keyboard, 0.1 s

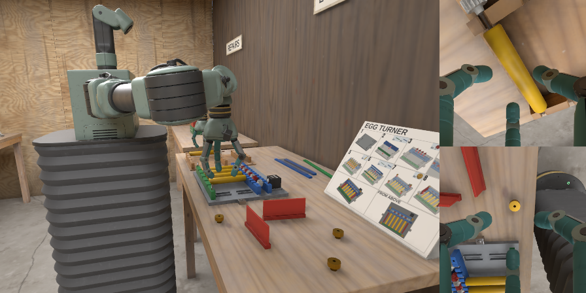R -1 224 730, 0 100 0, -95 0 32, 55, tips 0 -36 147, 31 18 147, -31 18 146. L -102 319 1534, 0 100 1, 24 1 -97, 53, tips 0 35 147, 30 -18 147, -30 -17 146. Base. Camera 387, 0 21 98, 100 2 0

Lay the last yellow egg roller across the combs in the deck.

L> f3 x1
